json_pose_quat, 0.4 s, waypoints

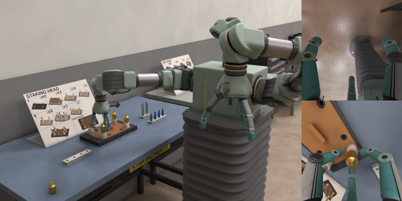R 256 -590 82, 0 0 -100, 88 48 1, 45, tips 0 -31 146, 26 15 146, -26 15 147. L 486 229 366, 0 0 -100, 51 -86 0, 142, tips 0 82 147, 71 -41 147, -71 -41 147. Base. Camera 1261 570 698, -74 -61 -30, -63 78 -2
{"right": {"position": [0.256, -0.590, 0.082], "rotation": [0.000, 0.510, 0.860, 0.003], "gripper": 0.045, "thumb": [0.000, -0.031, 0.146], "index": [0.026, 0.015, 0.146], "middle": [-0.026, 0.015, 0.147]}, "left": {"position": [0.486, 0.229, 0.366], "rotation": [0.000, -0.964, -0.267, 0.000], "gripper": 0.142, "thumb": [0.000, 0.082, 0.147], "index": [0.071, -0.041, 0.147], "middle": [-0.071, -0.041, 0.147]}, "base": [0.000, 0.000, 0.000]}

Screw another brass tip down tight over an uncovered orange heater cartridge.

{"right": {"position": [0.255, -0.590, 0.083], "rotation": [-0.002, -0.018, 1.000, 0.000], "gripper": 0.036, "thumb": [0.000, -0.026, 0.146], "index": [0.022, 0.013, 0.146], "middle": [-0.022, 0.013, 0.147]}}
